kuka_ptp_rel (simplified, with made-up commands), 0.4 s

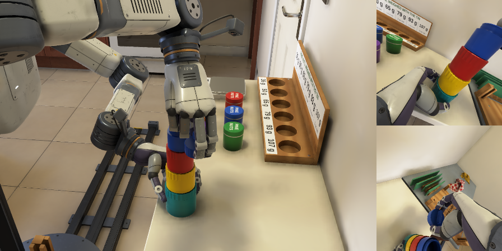R joints 129 38 -124 106 -88 102 -44, 518 -269 217, 0 0 -100, 19 -98 0, 40, tips 15 17 124, 24 72 126, 6 73 126, -10 42 56, -22 41 51. L joints 52 8 -90 105 -14 -70 150, 483 -198 36, 32 -83 -45, -93 -36 0, 58, tips 16 -10 124, 24 -84 125, 6 -84 125, -11 -43 56, -22 -42 51. Torso joints 632. Base. Camera 480 -784 582, 3 84 -54, 100 -4 0

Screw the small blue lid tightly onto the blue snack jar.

R: PTP_REL {A1 5.00, A2 10.08, A3 5.83, A4 12.13, A5 -7.93, A6 -13.96, A7 -34.74}
R: GRIP(25.6)
L: GRIP(43.2)
